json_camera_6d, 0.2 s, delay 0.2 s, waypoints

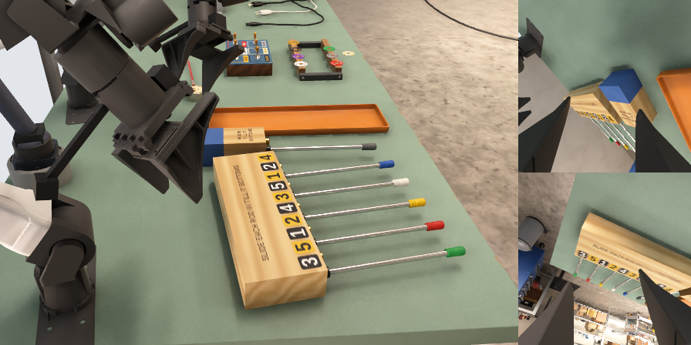R -99 20 573, 56 62 55, -63 -11 77, 75. L -134 -169 936, 7 98 -21, 65 11 75, 75. Camera 1310, 0 -82 -57
{"right": {"position": [-0.099, 0.020, 0.573], "rotation": [-0.532, 0.780, -0.329, -0.630, -0.106, 0.769], "gripper": 0.075}, "left": {"position": [-0.134, -0.169, 0.936], "rotation": [-0.759, 0.187, 0.624, 0.648, 0.114, 0.753], "gripper": 0.075}}

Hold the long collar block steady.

{"right": {"position": [-0.093, 0.021, 0.573], "rotation": [-0.532, 0.780, -0.329, -0.630, -0.106, 0.769], "gripper": 0.033}, "left": {"position": [-0.132, -0.163, 0.932], "rotation": [-0.717, 0.181, 0.674, 0.693, 0.082, 0.716], "gripper": 0.031}}
